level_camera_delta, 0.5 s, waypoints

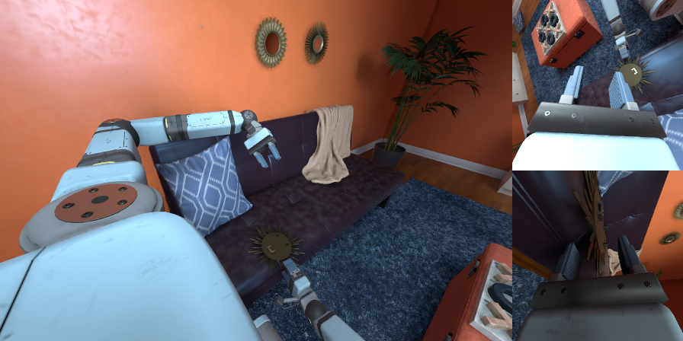R 130 708 395, -42 3 91, -1 -100 3, 60. L 50 277 528, 48 63 -62, -79 61 1, 44. Camera 1107, 0 52 86, 100 0 0

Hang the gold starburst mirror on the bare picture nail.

R500500500500500500460 L500500500
